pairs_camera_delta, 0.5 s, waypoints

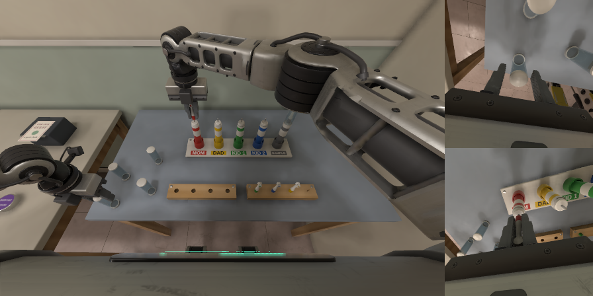R -100 -116 511, 0 58 81, 100 1 -1, 12. L -372 152 455, 0 58 81, 100 0 0, 47. Base. Head 0 54. Camera 536, 0 -58 -81

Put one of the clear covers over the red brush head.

R: position x=+0 y=+1 z=+1 grip=-5 | L: position x=+0 y=+6 z=+9 rotation rx=+0.1 ry=-0.1 rz=-0.2 | base forward=+0 left=+0 turn_left=+0.0
